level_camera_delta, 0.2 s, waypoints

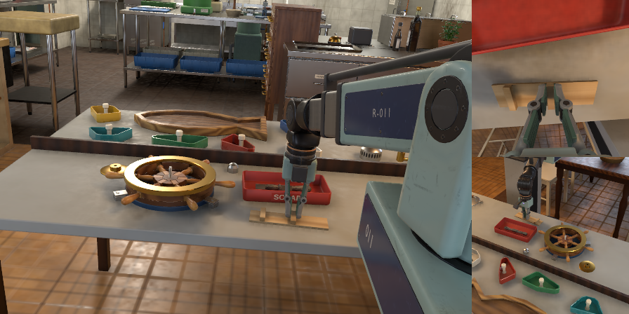R 165 477 928, 0 100 0, 99 0 -11, 11. Base. Camera 500, 2 36 93, 100 -7 0

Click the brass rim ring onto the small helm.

R500479500500500500489 B500500500
